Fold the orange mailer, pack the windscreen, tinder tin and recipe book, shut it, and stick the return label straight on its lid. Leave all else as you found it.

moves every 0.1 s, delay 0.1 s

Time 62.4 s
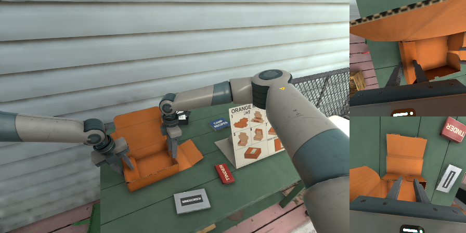C537 R498648369503600491537490408041e573553352 L448653348520597510589477541037e371547299

L500510499499500504500
L499510499498500503500
L499509500498500503500
hold
hold
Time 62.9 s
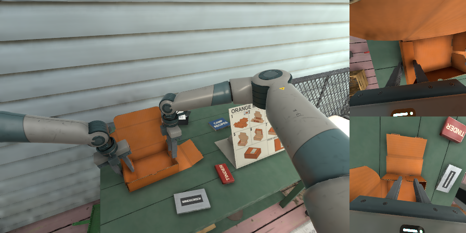C537 R498648369503600491537490408041e573553352 L447656348517598508589481541037e374548302

hold
hold
L500509499497500508500
L499517499494500514500
L500521499493500516500e542502530
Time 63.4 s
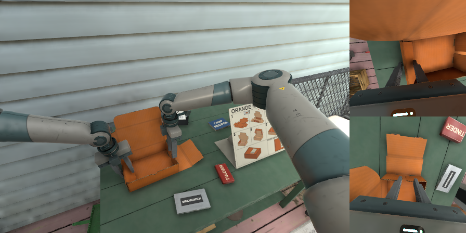C537 R498648369503600491537490407041e573553352 L447658348512599506590487541037e377549304

L499519500494499514500e537501525
L497513499496499510500e523501515
L494506497498500506487e511501507
L492501498e500500500
L491498500500500501471e497498498
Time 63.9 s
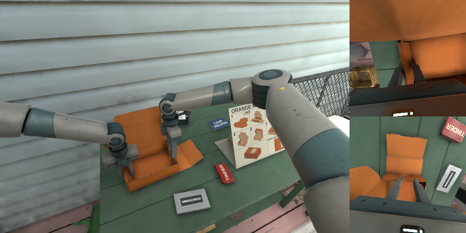C537 R498648369503600491537490408041e573553352 L446663347499600501591501542025e386549310

L493497501e497498498
L496496502e497498498
hold
L498497501
hold
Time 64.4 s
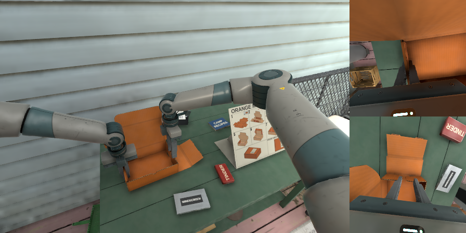C537 R497648369503600491537490407041e572553352 L444662347498600500591502542009e385548310

hold
hold
hold
hold
Re501512500 L499498501501499499508
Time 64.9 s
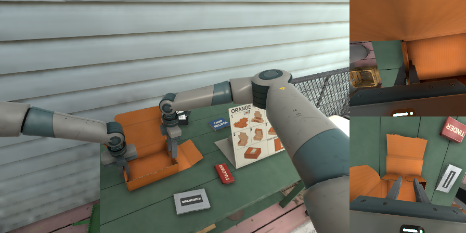C537 R497648369503600491537490407041e572553352 L444662347498600500591502542009e385548310

Re504525500 Le496502498
Re506538499
Re507545498 L498498500500500499508
Re508549496
Re505551495 L499498500
